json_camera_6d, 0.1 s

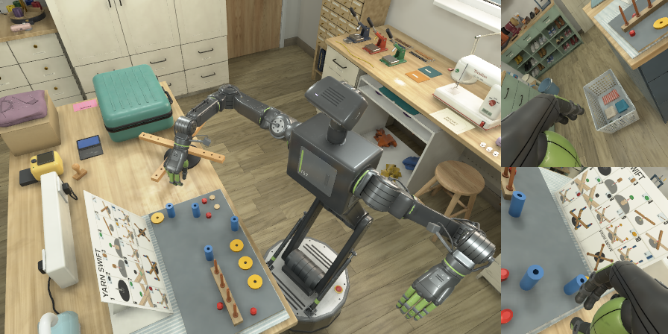R -276 51 1347, 0 68 73, -43 66 -61, 17, tips 16 32 123, 23 64 125, 6 64 125, -10 40 65, -21 39 59. L 470 368 955, 0 69 72, 86 -37 36, 96, tips 15 12 123, 21 -106 124, 4 -106 125, -13 -107 122, -28 -104 102. Base. Camera 1150, 0 -69 -72
{"right": {"position": [-0.276, 0.051, 1.347], "rotation": [0.901, 0.315, -0.299, -0.434, 0.658, -0.615], "gripper": 0.017, "thumb": [0.016, 0.032, 0.123], "index": [0.023, 0.064, 0.125], "middle": [0.006, 0.064, 0.125], "ring": [-0.010, 0.040, 0.065], "little": [-0.021, 0.039, 0.059]}, "left": {"position": [0.470, 0.368, 0.955], "rotation": [-0.518, -0.614, 0.595, 0.855, -0.375, 0.357], "gripper": 0.096, "thumb": [0.015, 0.012, 0.123], "index": [0.021, -0.106, 0.124], "middle": [0.004, -0.106, 0.125], "ring": [-0.013, -0.107, 0.122], "little": [-0.028, -0.104, 0.102]}, "base": [0.000, 0.000, 0.000]}

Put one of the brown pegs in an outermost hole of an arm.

{"right": {"position": [-0.255, 0.085, 1.310], "rotation": [0.922, 0.281, -0.266, -0.387, 0.674, -0.630], "gripper": 0.022, "thumb": [0.015, 0.028, 0.124], "index": [0.024, 0.065, 0.125], "middle": [0.006, 0.065, 0.125], "ring": [-0.010, 0.040, 0.066], "little": [-0.021, 0.039, 0.060]}, "left": {"position": [0.470, 0.368, 0.955], "rotation": [-0.518, -0.615, 0.595, 0.855, -0.375, 0.357], "gripper": 0.096, "thumb": [0.015, 0.012, 0.123], "index": [0.021, -0.106, 0.124], "middle": [0.004, -0.106, 0.125], "ring": [-0.013, -0.107, 0.122], "little": [-0.028, -0.104, 0.102]}, "base": [0.000, 0.000, 0.000]}
